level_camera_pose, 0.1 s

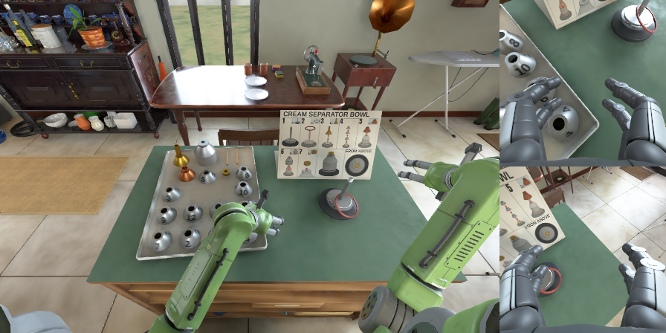R 511 439 375, 40 69 60, 82 3 -57, 120, tips 18 -68 147, 18 68 147, -18 68 147, -18 -68 147. L 57 609 359, 39 76 53, 80 0 -60, 65, tips 18 41 146, 18 -41 146, -18 -41 147, -18 41 147. Base. Camera 710, 0 72 70, 100 0 0
R628610344540569560582503443120t500500500i500500500m500500500r500500500 L514652340539576553580500440065t500500500i500500500m500500500r500500500 B500500500

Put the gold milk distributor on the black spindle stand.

R625609346530565570590506456107t500507502i500488503m500488503r500512503 L504651350535575555584501445059t500497500i500504500m500504500r500496500
